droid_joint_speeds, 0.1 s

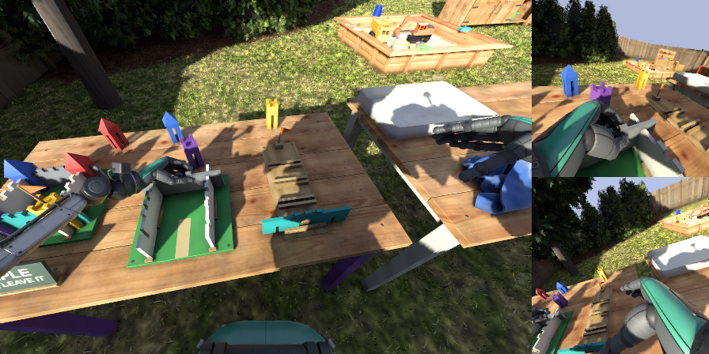R joints -36 57 56 123 110 -55 28, 417 -337 300, 14 81 -57, 98 -18 -1, 96, tips 15 -12 123, 21 106 124, 4 106 125, -13 107 122, -28 104 102. L joints 15 55 -22 96 99 -28 5, 538 228 80, 11 -75 -65, -99 -5 -12, 3, tips 17 -42 122, 22 -61 123, 3 -58 122, -12 -68 122, -28 -70 110. Torso joints 224. Base. Head 0 41. Camera 147 0 549, 64 0 -77, 0 -100 0

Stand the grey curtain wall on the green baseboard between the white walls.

[0.00, 0.00, 0.00, 0.00, 0.00, 0.00, 0.00, 0.00, 0.000, 0.000, 0.000, 0.000, 0.000, 0.000, 0.000, 0.000, 0.000, 0.000, 0.000, 0.000, 0.000, 0.000, 0.000, -0.01, -0.05, 0.01, -0.05, 0.03, -0.01, -0.09, 1.00, 0.000, 0.000, 0.000, 0.000, 0.000, 0.000, 0.000, 0.000, 0.000, 0.000, 0.000, 0.000, 0.000, 0.000, 0.000, 0.000, 0.000, 0.000, 0.00, 0.00, 0.00]
